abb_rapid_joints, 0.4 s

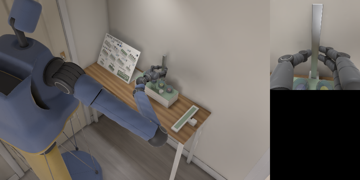R joints 11 59 -43 117 42 -43 132, 807 -467 228, 96 -22 -16, -22 -97 0, 18, tips 0 -21 175, 15 20 178, -15 20 178. Torso joints 826. Base. Camera -536 -935 1441, 61 32 -72, 47 -88 0
MoveAbsJ [10.8,59.0,-42.8,116.9,42.4,-43.1,131.7], vmax, fine, tool0;
g_MoveTo 17.9;
Set_thumb [0.0,-20.8,175.3];
Set_index [15.2,19.7,177.6];
Set_middle [-15.2,19.5,177.6];
Set_torso [825.8];
Set_base [0.0,0.0,0.0];

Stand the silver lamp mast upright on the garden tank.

MoveAbsJ [10.6,58.3,-43.0,115.7,42.3,-42.0,131.8], vmax, fine, tool0;
g_MoveTo 2.8;
Set_thumb [0.0,6.3,162.3];
Set_index [15.2,-2.7,168.2];
Set_middle [-15.2,-5.4,166.6];
